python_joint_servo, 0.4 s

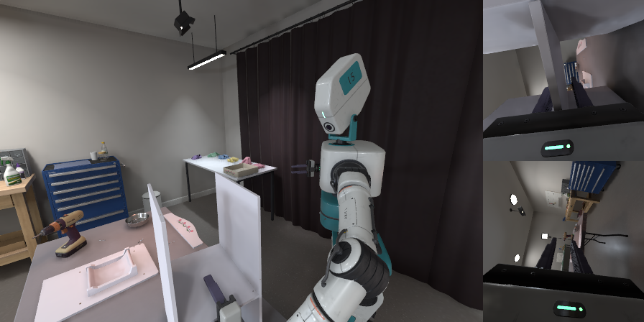R joints -35 63 35 48 -14 85 -17, 356 -643 272, 87 49 0, 0 0 -100, 36. L joints -1 78 -46 62 30 74 131, 441 503 191, 79 -61 0, 0 0 -100, 40. Torso joints 401. Base. Camera 133 941 703, 38 -90 -22, -92 -38 -3
right.servo_j([-0.611, 1.091, 0.611, 0.834, -0.236, 1.487, -0.299])
right.gripper.move(0.036)
left.servo_j([-0.014, 1.360, -0.799, 1.073, 0.530, 1.296, 2.284])
left.gripper.move(0.040)
torso.move(0.401)
base.move(0.000, 0.000, 0.000)

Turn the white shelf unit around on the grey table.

right.servo_j([-0.613, 1.091, 0.613, 0.838, -0.236, 1.485, -0.299])
left.servo_j([-0.012, 1.358, -0.799, 1.070, 0.528, 1.297, 2.286])
left.gripper.move(0.000)
